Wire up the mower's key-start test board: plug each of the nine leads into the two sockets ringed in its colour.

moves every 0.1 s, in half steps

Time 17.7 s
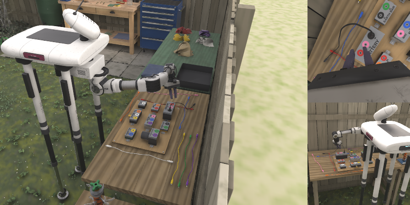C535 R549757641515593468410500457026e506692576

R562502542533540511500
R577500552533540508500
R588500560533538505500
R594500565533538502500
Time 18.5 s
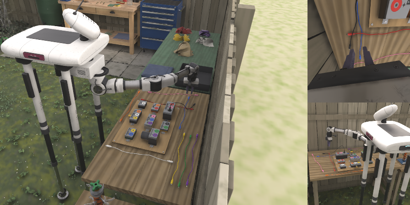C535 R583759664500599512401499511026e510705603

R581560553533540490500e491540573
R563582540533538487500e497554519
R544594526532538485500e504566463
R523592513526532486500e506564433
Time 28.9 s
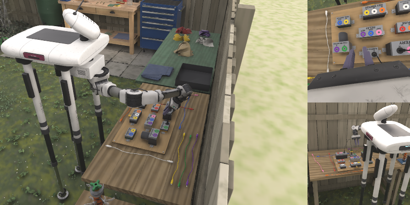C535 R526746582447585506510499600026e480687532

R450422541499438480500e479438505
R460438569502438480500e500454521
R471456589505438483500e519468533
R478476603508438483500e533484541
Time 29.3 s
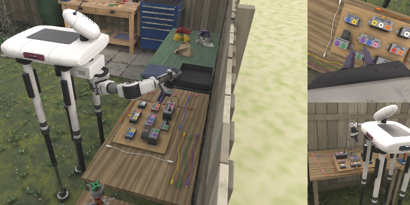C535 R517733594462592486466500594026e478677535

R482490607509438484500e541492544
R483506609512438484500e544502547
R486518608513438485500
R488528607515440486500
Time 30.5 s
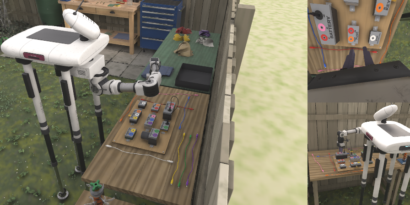C535 R509750658500600500400500491026e504694567

R490548601520438505500e526566558
R491548600522438506500e520558561
R491548600520438507500e519560565
R490550598518440510500e514558571
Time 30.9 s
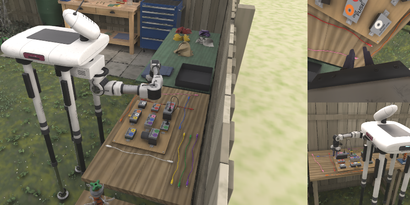C535 R507759676494599512411500454026e509707580

R490556595516440512500e509560577
R491558594515438513500e503560583
R492562592515438516500e498556592
R492566590512438516500
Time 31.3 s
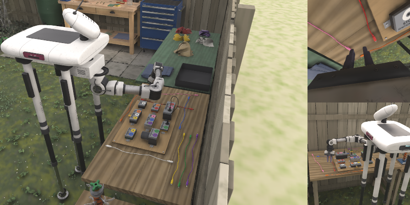C535 R504772698476596516443500418026e510719598

R492566584511440518500
R493560571507444517500
R496552558505448515500
R497538543505458512500
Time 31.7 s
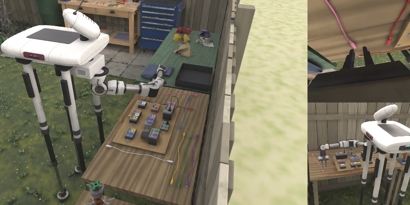C535 R503784713460591508480500402026e505727620

R496528529502470510500
R498514514502484504500
R500504506
hold
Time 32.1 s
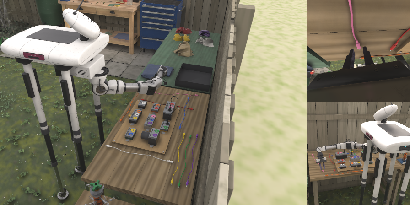C535 R502788717455589503495501400026e502729628

R501500499500500500500
hold
hold
R501516501
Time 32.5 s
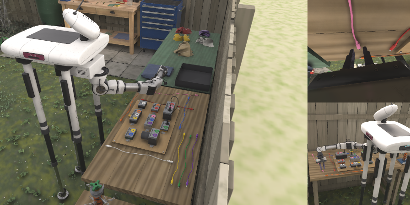C535 R502788717455589503495501400026e502729628

R501530501500502500500e497508506
R499532501
R499518501
R500508500
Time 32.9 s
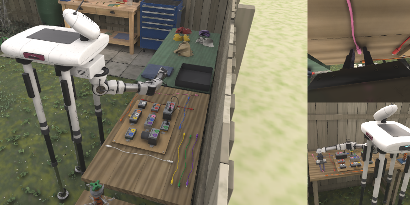C535 R502793717455589503494501400026e501731629

hold
hold
R500500500500500500474
hold
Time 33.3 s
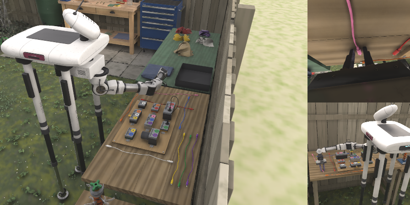C535 R502794717455589504494501400026e501731629

hold
hold
hold
hold
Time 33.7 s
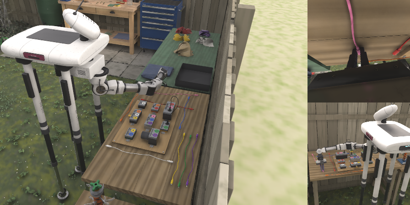C535 R502794717455589503494501400010e501731629

R500498500
R500482500
R500460500499502499500
R500434494498506490500
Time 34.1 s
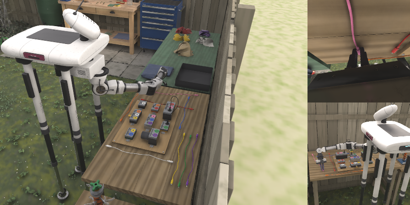C535 R502790717455589503493501400010e501729628

R501418484498512482500e526446459
R505412459497516473500
R507418429495518469500
R510438405494518468500
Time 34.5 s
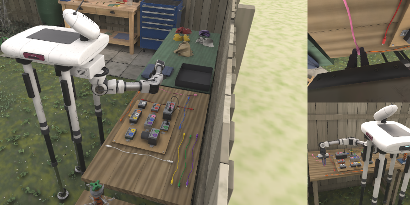C535 R503773709472596506483501401010e508718615

R509462390491520468500e518450393
R509482382490520469500e510452396
R512492379488520468500e504458394
R513498377488520468500e496460400
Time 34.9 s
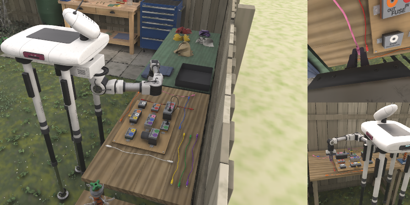C535 R505768686495600503470501405010e510709594

R511502376487520470500e489460410
R512500379485520468500
R510502378484520470500
R512498379483520471500
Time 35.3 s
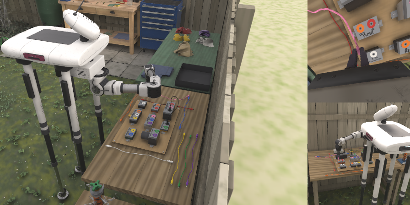C535 R508768661517598493457501410010e508701575

R510500378483520471500e475458435
R512498379481520470500
R512498379480520471500
R509500379479520473500
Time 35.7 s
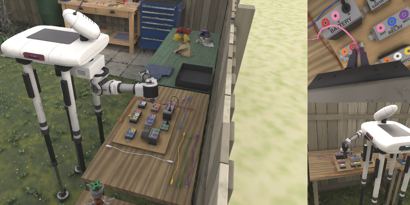C535 R511768636535591478445501417010e502693562

R509502382479520473500e474468458
R508502398477520474500e483472477
R507502417477520474500e496480499
R505506443479518479500e507478528
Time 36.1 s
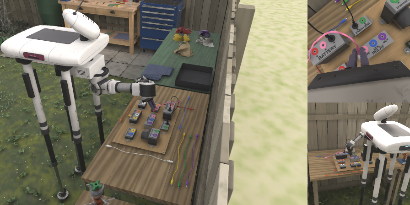C535 R513768617546580461435500424010e499688556

R504510463482516481500e514472547
R502506483488510489500e512478538
R500502494
R500500500
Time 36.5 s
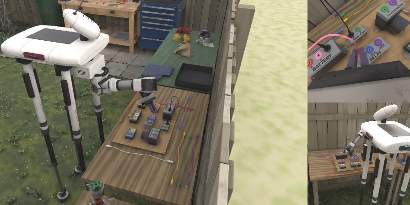C535 R513769610550570449428501430010e500684563

hold
hold
R497508503493500493500
R493520507482500484500e531518573
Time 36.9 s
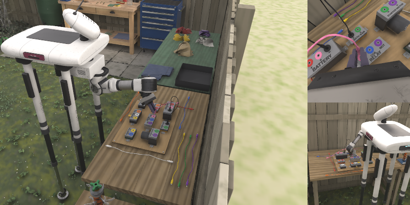C535 R513770610551569448428500431010e501685564

R492524512482500481500e533512586
R495518509e518500561
R497514503497500497500e507498525
R499512499e502504513
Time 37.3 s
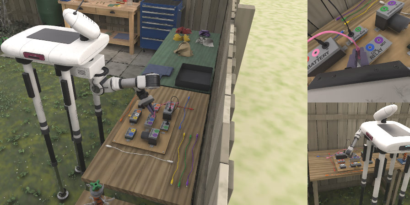C535 R512774612556560443428501430010e506686577

R496512504
R491508510
R491512510
R495520506
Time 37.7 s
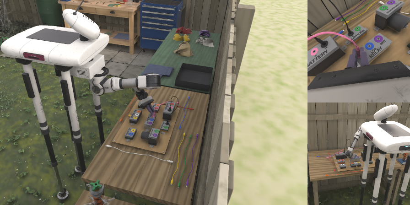C535 R511775613557558442428501431010e506688579

R497526503
R499528501
R499524501
hold
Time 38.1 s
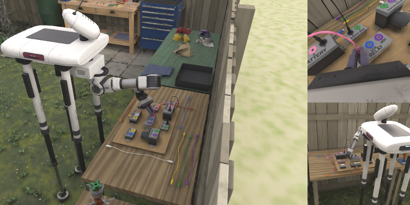C535 R511777613558557441428501430011e507690580

hold
R499508501
R499500501
R499498501
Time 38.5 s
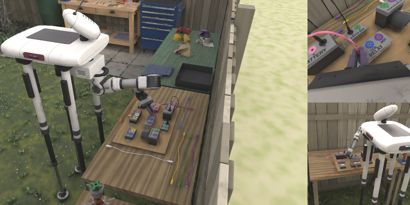C535 R511777613557558442428501430011e507690579

hold
hold
R499496501500500500515
hold
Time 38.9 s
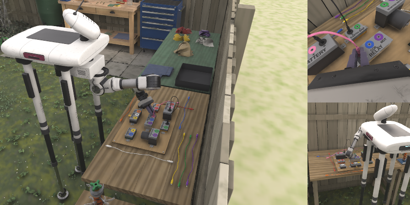C535 R511777613556560443428501430011e507689579

hold
hold
hold
R500500500
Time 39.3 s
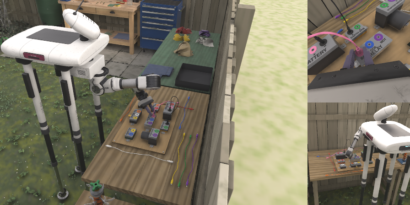C535 R511776613556559443428501430026e506689579

R499500501501500501500
R489488512507500507500
R479476524515500513500
R472470531521500519500e485472465
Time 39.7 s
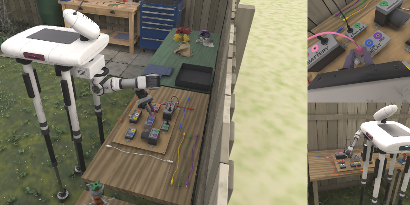C535 R509774615554565446428501430026e506687576

R472470529524500524500e479472454
R483468517530500529500
R495466509531500531500
R510466509521500519500
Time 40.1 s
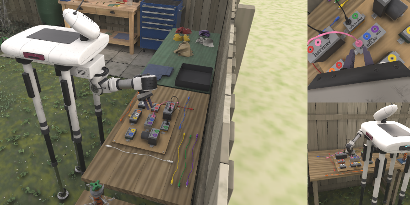C535 R505767619539583460428501430026e499682562

R525472523509502508500
R543482541506510505500
R560490559510522509500
R573494571516534512500e525526541
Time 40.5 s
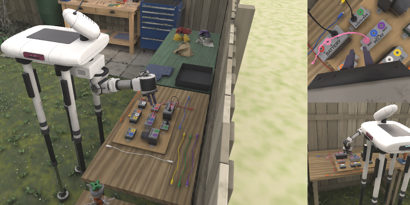C535 R513763627531588464423501436026e500682562

R582498579522540514500e527532545
R586498584526544513500e527540545
R586500584528546511500e525542547
R587502583529548510500e522544547
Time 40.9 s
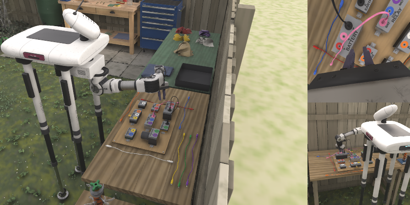C535 R529762644512596473408500462026e505690572

R588502584530548508500e520540550
R588502584531548504500
R588506584531548501500
R587516583531548498500
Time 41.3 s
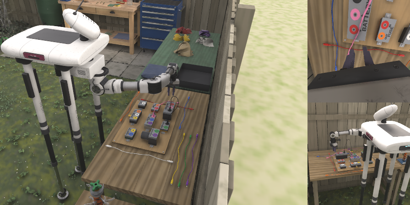C535 R546762661500600492400500495026e509698583

R582532579530548497500e509540553
R572558570531548493500
R557578556531548490500
R534584533529546488500
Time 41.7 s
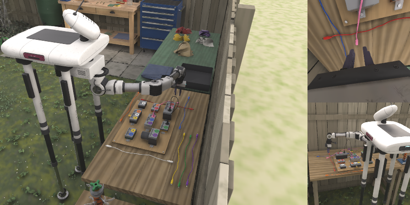C535 R561773675504599512404500528026e510709591

R516574515528544487500e495548461
R504556504523536489500e493530454
R499538501516526491500e494522465
R499522501e496514483
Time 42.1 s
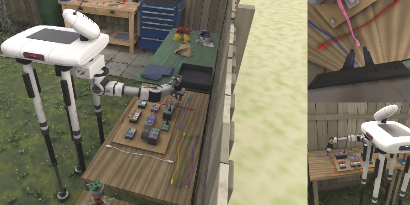C535 R563785677515596525414500552026e509716584

R500506500503504497500
R501500499
R499500499500500500500
R500500500
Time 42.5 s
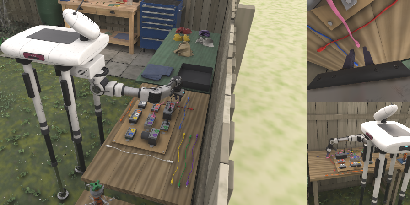C535 R563786677517595526415500553026e509717584

R500500500
R501510499500498500500
R500528494500494500500
R500536494
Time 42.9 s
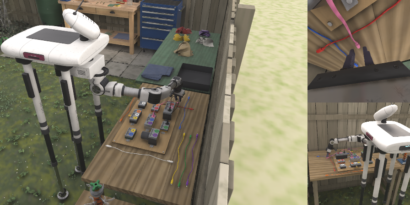C535 R563788677516595526415500552026e509718584

R500528497500496500475
R500512500
R500504500
hold
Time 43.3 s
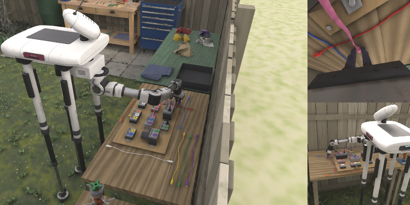C535 R563792676516595527414500550012e509721584

hold
hold
hold
R500488500
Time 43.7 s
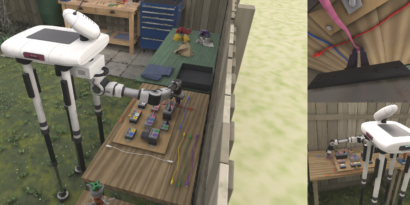C535 R563792676516595527414500550010e509721584

R500470500
R500444500496506504500e503464503
R498424496491514508500e506446514
R495412490481524512500e507434528
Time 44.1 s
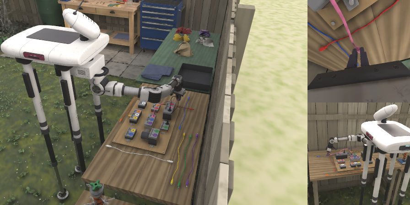C535 R563784676515596525415499553010e509714584

R489416479476534518500e506438538
R482426466473540524500e502444534
R477434450473542527500
R470454438473542530500
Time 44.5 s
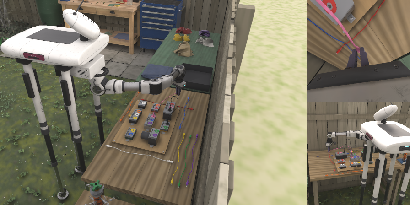C535 R560766670503600504433499574010e510703590

R465464431476544533500
R462480426479544532500
R462492423482544535500e497502473
R461498420485544538500e498508469
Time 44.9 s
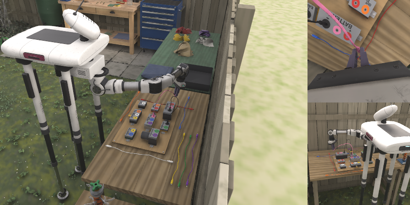C535 R552761655480598492458499591010e510701587

R460502422487544539500e495516461
R463504424491542537500e493518454
R465504428494540537500e493506456
R471506442495536533500e494504465
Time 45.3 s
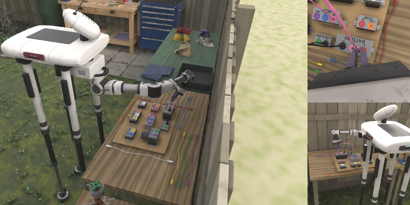C535 R545761640453588495487499599010e508703579

R479508460499528526500e494512471
R489508479499518516500
hold
hold
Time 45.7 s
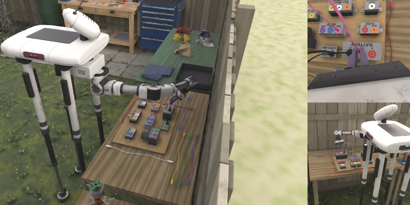C535 R542763634442581502502499600010e508705575

hold
R500502500
R504512501500500508500
R507524501501500514500
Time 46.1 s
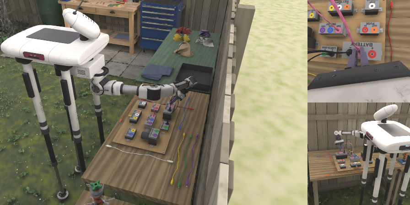C535 R543763634440580502502499600010e508706576

R507526501501500511500
R506518500
R503512500
R503512500
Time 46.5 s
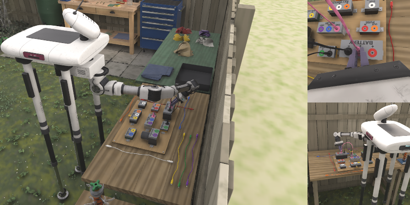C535 R544768634436577502502499600010e509710580

R507512501
R513510501500500500500
R510516501
R503524500
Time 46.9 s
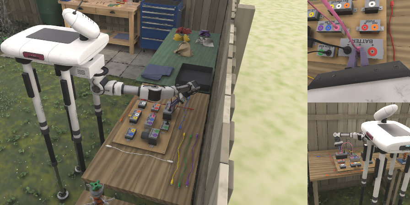C535 R545769634435576502502499600010e509712582

R499528501
R500526500
R500524500
hold
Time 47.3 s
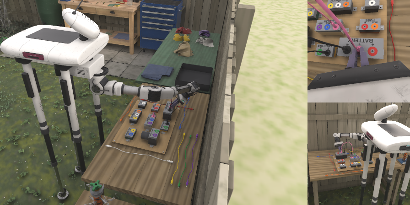C535 R545770634435576502502499600010e509713583

hold
hold
R500510500
R500498500
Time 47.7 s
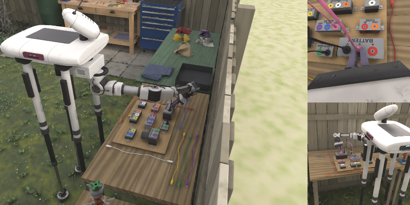C535 R545770634435576502502499600010e509713582

R500496500
hold
hold
R500496500500500500516
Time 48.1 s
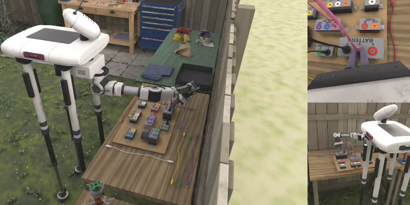C535 R545770634436577502502499600010e509712581

hold
hold
hold
hold
